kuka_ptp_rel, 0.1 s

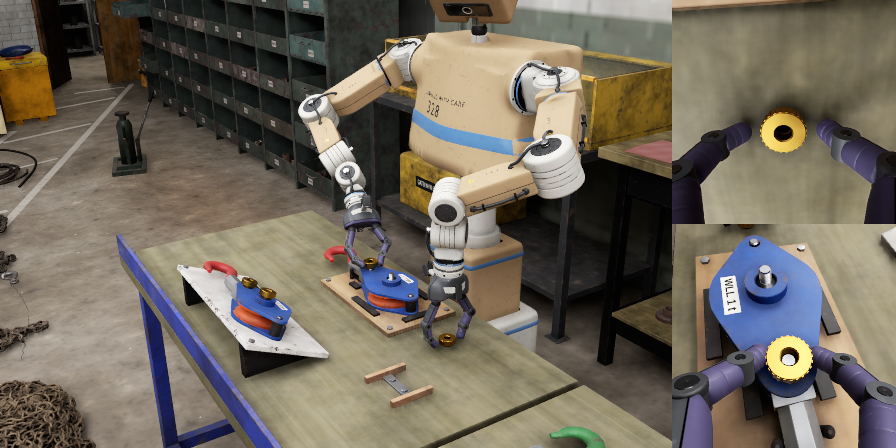R joints 63 23 -102 99 -17 -17 156, 354 51 73, 19 75 -64, 97 -25 0, 27, tips 0 -19 146, 0 25 146. L joints 72 49 -98 96 -69 -14 135, 352 349 18, 0 0 -100, -100 0 0, 49, tips 0 33 146, 0 -33 146. Torso joints 614. Base. Camera 1146 1408 807, -42 -82 -37, -88 47 -4

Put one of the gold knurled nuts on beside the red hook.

R: GRIP(14.6)
R: SET_thumb({thumb_x 0.0, thumb_y -5.1, thumb_z 1.0})
R: SET_index({index_x 0.0, index_y 7.1, index_z 1.0})
L: GRIP(40.2)
L: SET_thumb({thumb_x 0.0, thumb_y -0.9, thumb_z 0.0})
